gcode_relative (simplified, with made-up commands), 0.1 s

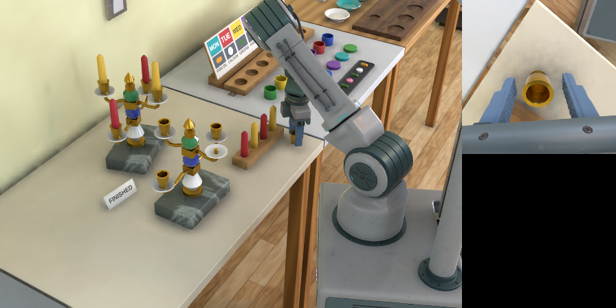R 237 -445 25, 0 0 -100, -30 96 0, 52. Base. Camera 233 1153 1153, 9 -79 -60, -99 -11 -1

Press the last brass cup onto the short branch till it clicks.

G91 G1 X0.0 Y0.0 Z0.0 A0.0 B0.0 C0.0 S17.4
